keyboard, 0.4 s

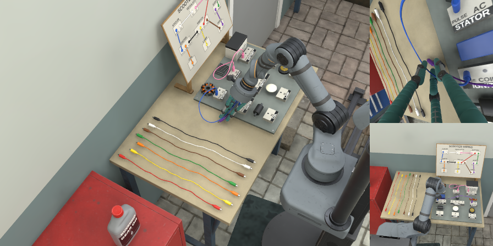R 80 1629 1179, -46 88 -14, 15 24 96, 24. Base. Camera 1653, -5 82 57, 100 6 0

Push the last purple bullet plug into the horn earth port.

> f3 x3
